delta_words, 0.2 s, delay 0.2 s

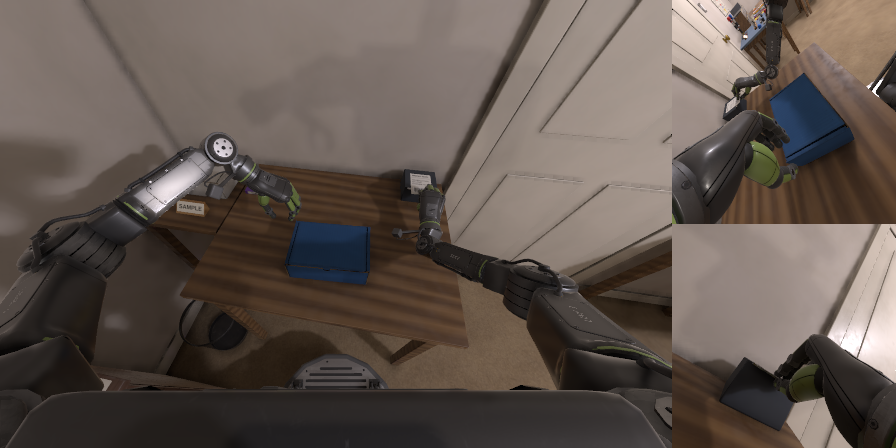R 310 571 583, 16 42 89, 7 -91 42, 0, tips 15 38 124, 21 50 126, 4 52 124, -13 49 122, -27 49 110. L -152 482 405, 0 100 0, -100 0 6, 34, tips 15 -22 124, 21 -71 126, 4 -71 125, -12 -72 121, -27 -74 109. Base. Head 0 52. Camera 1411, 0 79 61, 100 0 0

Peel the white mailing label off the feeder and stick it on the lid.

R up 11 near 3 tipaway 0t501515495i499493497m500499499r501497499l500500500 L away 1 close 1t500500500i500500500m500500500r500500500l500500500 B500500500
